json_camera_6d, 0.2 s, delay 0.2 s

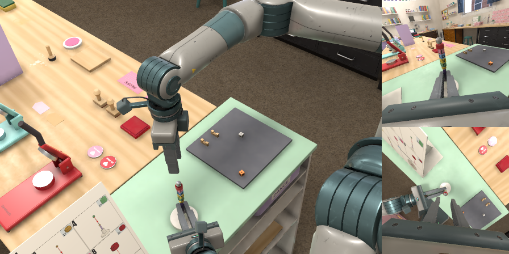R -39 83 999, 9 69 72, 9 -73 68, 34. L -22 220 1133, -24 -40 89, 96 -25 14, 9. Base. Camera 1833, -8 -69 -72
{"right": {"position": [-0.039, 0.083, 0.999], "rotation": [-0.992, -0.010, 0.126, 0.094, -0.726, 0.682], "gripper": 0.034}, "left": {"position": [-0.022, 0.220, 1.133], "rotation": [-0.164, -0.881, -0.443, 0.957, -0.251, 0.143], "gripper": 0.009}, "base": [0.000, 0.000, 0.000]}

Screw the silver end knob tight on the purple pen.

{"right": {"position": [-0.040, 0.073, 0.988], "rotation": [-0.957, 0.257, -0.133, -0.277, -0.680, 0.679], "gripper": 0.034}, "left": {"position": [-0.022, 0.221, 1.134], "rotation": [-0.165, -0.883, -0.439, 0.957, -0.250, 0.144], "gripper": 0.000}, "base": [0.000, 0.000, 0.000]}
